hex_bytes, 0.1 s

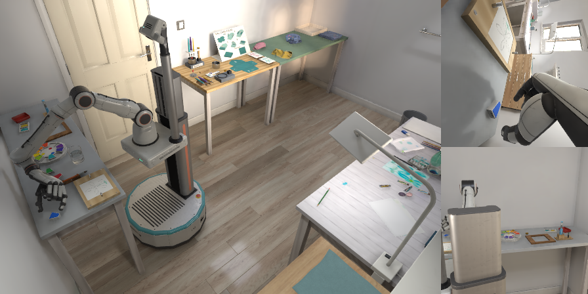R -833 1123 897, 8 65 -76, 100 -2 9, 49, tips 21 18 177, 21 114 178, 9 62 105, -14 57 93, -30 56 85. Base. Camera 1196, 0 64 77, 100 0 0

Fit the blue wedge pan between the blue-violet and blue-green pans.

86980085D800800800C4E80082F8008007D1800800800800800800800800800800800800800
